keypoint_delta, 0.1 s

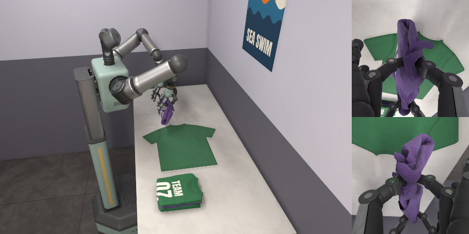R -56 884 1539, -9 98 15, -91 -2 -40, 8, tips 0 -14 144, 23 88 141, 0 11 145, -23 78 145. L -106 883 1659, 3 100 -5, 92 0 40, 7, tips 0 14 144, 23 -78 145, 0 -10 145, -23 -78 145. Base. Camera 1939, -1 54 84, 100 1 0

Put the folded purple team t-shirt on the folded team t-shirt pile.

R500500502492500497506500503t500507497i500501499m500489495r500500500 L500500502493501498506500503t500494497i500500500m500510496r500500500 B496491497
